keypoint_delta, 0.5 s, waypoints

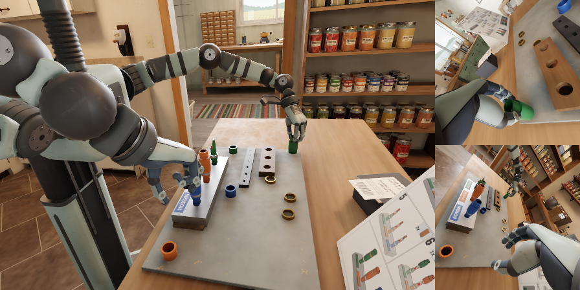R -85 242 320, 0 100 1, 75 -1 66, 34, tips 13 16 105, 20 62 105, 5 62 105, -8 34 56. L 246 392 789, 0 100 0, -33 0 95, 19, tips 13 -23 104, 21 -54 106, 5 -56 105, -8 -34 51. Base. Camera 460, -3 45 89, 100 8 0

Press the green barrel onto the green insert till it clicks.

R500500500497500497503500503t500500500i500500501m500500500r500500500 L494446498505501486494501514t501493498i499506498m500504498r499499497 B500500500
